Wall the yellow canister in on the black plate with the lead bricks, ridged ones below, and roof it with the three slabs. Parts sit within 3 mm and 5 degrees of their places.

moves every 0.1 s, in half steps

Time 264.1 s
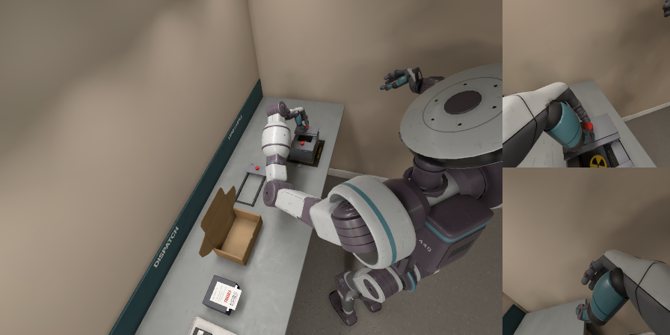C550 R633710530432555548558500582043t522526653i534590654m509589655e750669420 L533761529540590484462500407005t522461653i525426655m509444579e489743405

L501510497
L503510497
L503508497
L503506497
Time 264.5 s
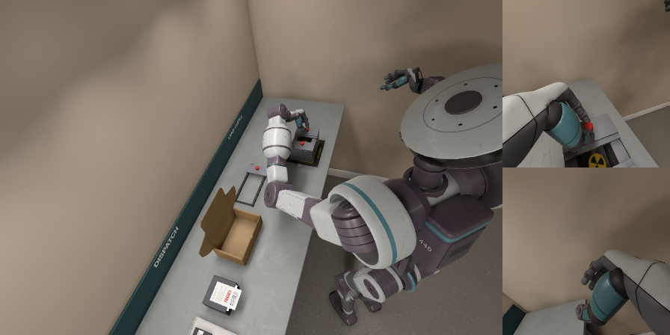C550 R633710530432555548558500582043t522526653i534590654m509589655e750669420 L534764528540590484462500407005t522461653i525426655m509444579e490744405

L502502499
L502502499
L497502503
L490500508
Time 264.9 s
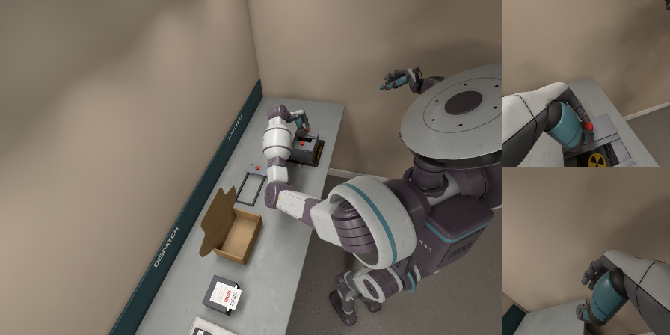C550 R633710530432555548558500582043t522526653i534590654m509589655e750669420 L534766529540590484462501407005t522461653i525426655m509444579e490744405

L493502509
L499502507
L501502504
L503502501
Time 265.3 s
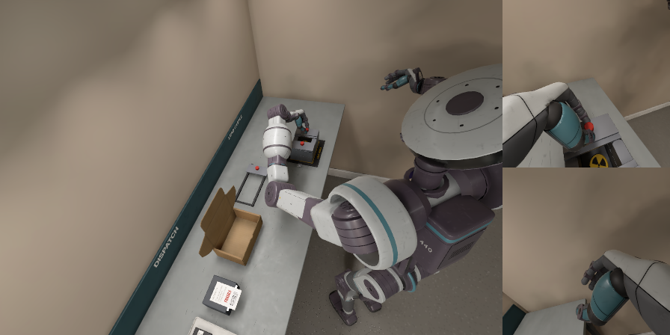C550 R633710529432555548558500582043t522526653i534590654m509589655e750669420 L533766530540590484462501407006t523462653i525427655m509444579e491744406

L502502499
hold
hold
hold
L500494500
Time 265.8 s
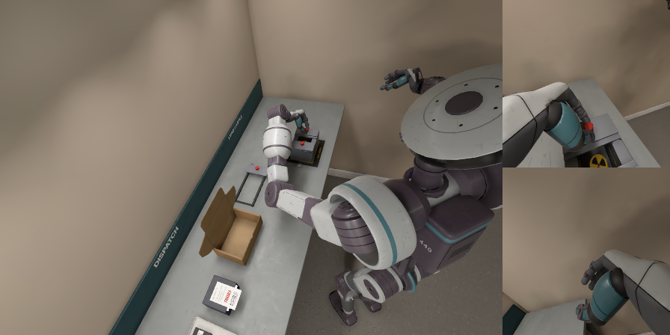C550 R633710529432555548558500582043t522526653i534590654m509589655e750669421 L534766529540590484462501407006t523461653i525426655m509444579e491744406

hold
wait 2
L500492500
hold
hold
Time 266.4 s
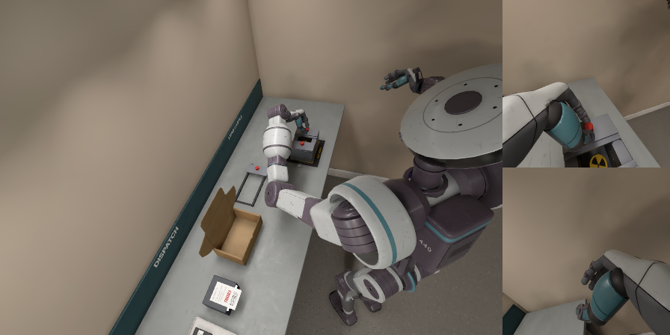C550 R633710530432555548558500582043t522526653i534590654m509589655e750669420 L534766529540590484462500407006t522461653i525426655m509444579e490744405

hold
hold
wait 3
L499498498t505471490i504527489
Lt502489497i501511497
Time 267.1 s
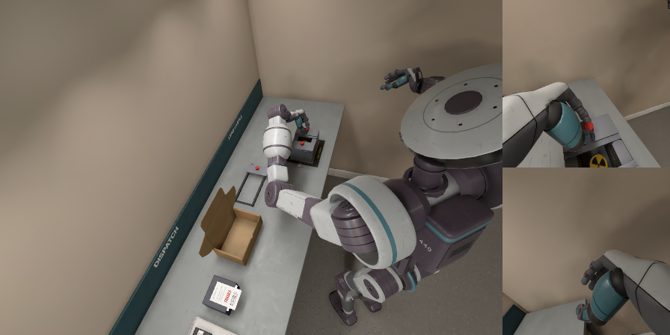C550 R633709530432555548558500582043t522526653i534590654m509589655e750669420 L534766529540590484462501407006t524461653i530427656m509444579e490744405

Lt499500500i499500500
L502498499t498501500i495499500
Lt500501500i499499500
Li499499499
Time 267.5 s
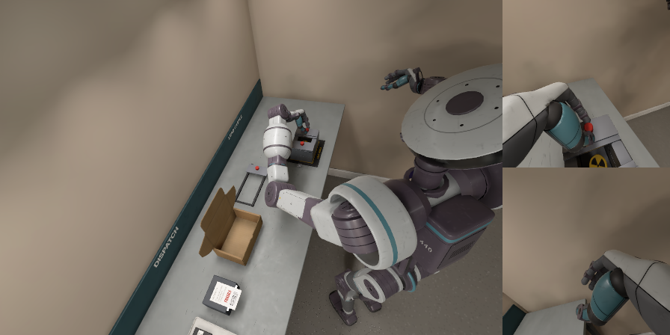C550 R633710530432555548558500582043t522526653i534590654m509589655e750669420 L534765529540590484462501407010t521464654i526424656m509444579e491744405

Lt501502499i499498499
Lt501505499i498493499m500501503
Lt500508499i497489499m500502508
Lt500505500i498492500m500502509
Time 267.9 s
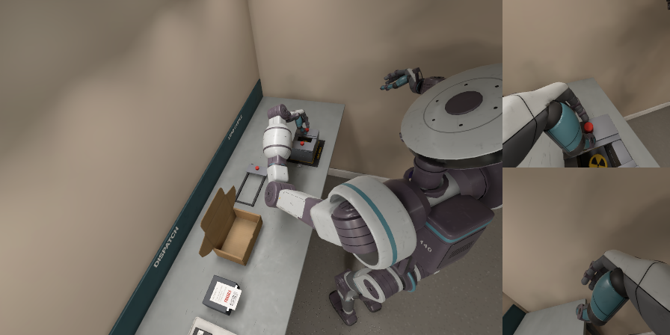C550 R633710530432555548558500582043t522526653i534590654m509589655e750669421 L534766529540590484462500407018t522470653i523416654m509446584e490744405

Lt500502500m500501509
Lt500499500m500500506
Li500501500m500500503
L496490501m500499502
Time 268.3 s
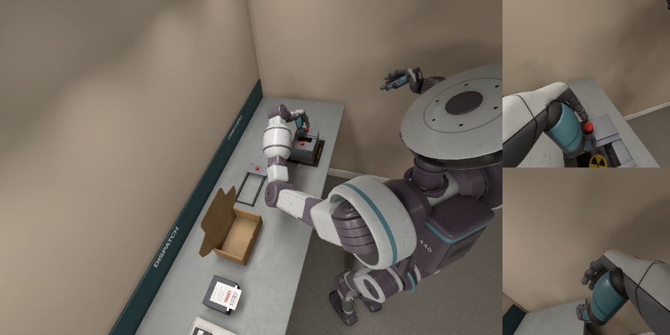C550 R633710530432555548558500582043t522526653i534590654m509589655e750669420 L534766529540590484462500407019t522470653i523414655m509446591e490744405

L491480506
L488462507m500499502
L484450509
L473446513
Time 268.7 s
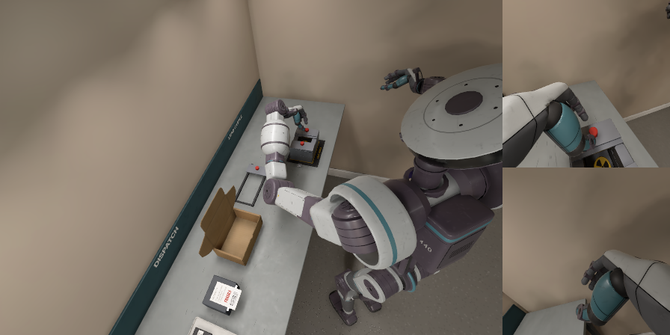C550 R633709530432555548558500582043t522526653i534590654m509589655e750669420 L531757531540590484462501407019t522470653i523414655m509445593e489741407

L462454518
L457472517
L461484516
L475494512
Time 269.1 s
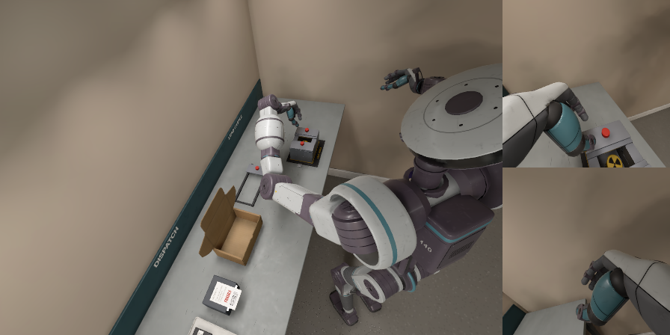C550 R633710530432555548558500582043t522526653i534590654m509589655e750669420 L523752534540590484462500407019t522470653i523414655m509445593e487735411

hold
hold
hold
hold
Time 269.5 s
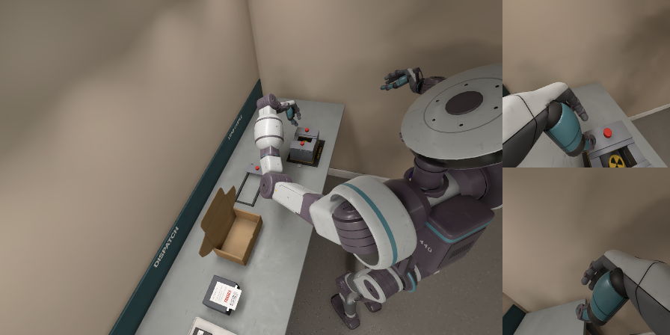C550 R633709530432555548558500582043t522526653i534590654m509589655e750669420 L522752534540590484462500407019t522470653i523414655m509445593e486734411

B493500505
B481499515
L500498496 B466498528
L502490488503500501500 B453497538
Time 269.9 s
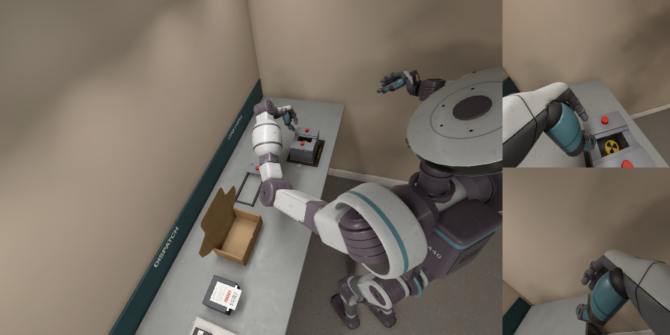C550 R627710525429555544553500585043t522526653i534590654m509589655e750669420 L516753523541590486467500406019t522470653i523414655m509445593e487734401

L504488488 B443497545
B438496548
B437496549
B441496548
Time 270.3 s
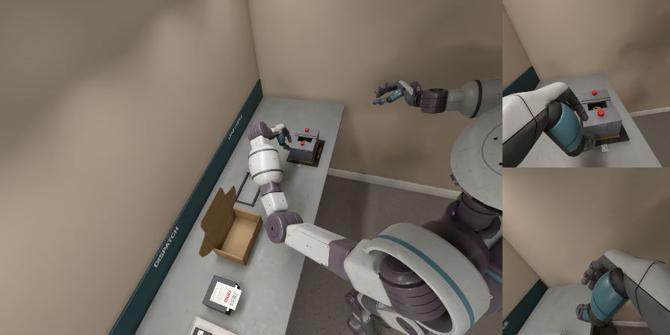C550 R615709503424555534541500591043t522526653i534590654m509589655e750669419 L505752486542591493481501402019t522470653i523414655m509445593e492734364

B448497543
B459497534
B472498522
B487499511
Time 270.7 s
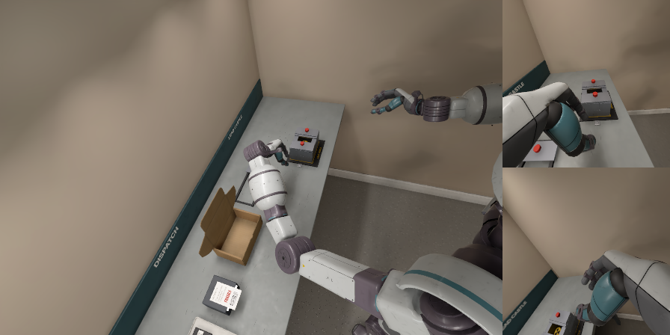C550 R608709489421554528533500595043t522526653i534590654m509589655e750669419 L501751463542591497490501401019t522470653i523414655m509445593e500734337

hold
hold
hold
hold
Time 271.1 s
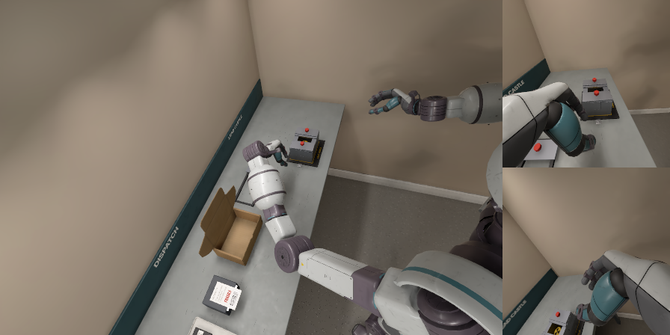C550 R607710492421555527532500595043t522526653i534590654m509589655e750669419 L499753465543590496490500401019t522470653i523414655m509445593e500734336

hold
hold
hold
hold
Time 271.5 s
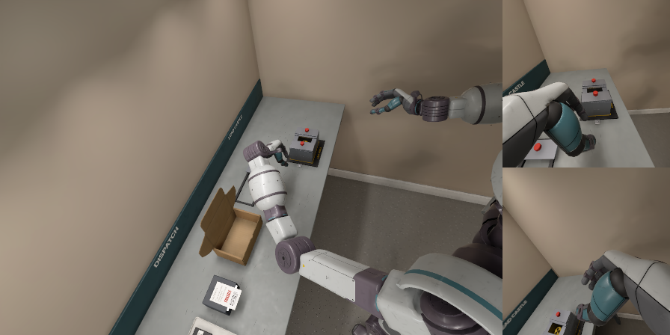C550 R608709490421555527532500595043t522526653i534590654m509589655e750669419 L500752464542591496490501401019t522470653i523414655m509445593e500734336

hold
hold
L487506499501490497500t499502501i499498500
L470514499500480494500
